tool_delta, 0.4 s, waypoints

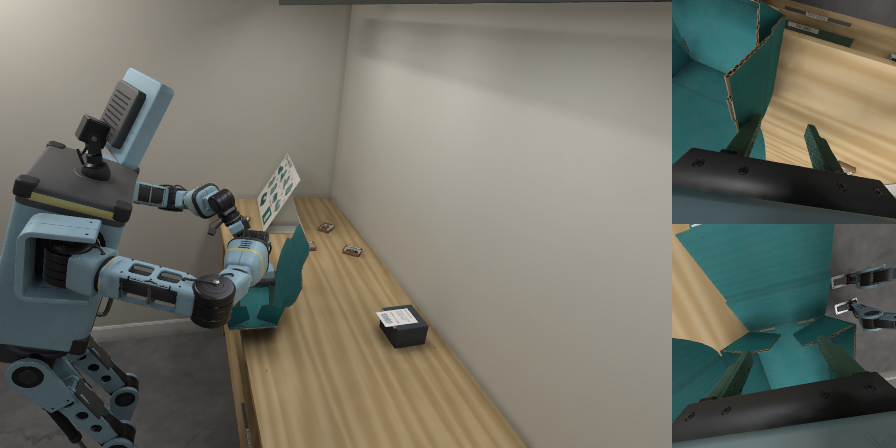R -170 813 1169, 2 100 0, -97 2 -25, 90. L -234 784 1440, 52 85 -10, -24 26 93, 60. Base. Camera 1754, 4 41 91, 99 -10 0

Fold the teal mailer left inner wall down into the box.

R501503516498500500465 L498480503495498503501 B500500500
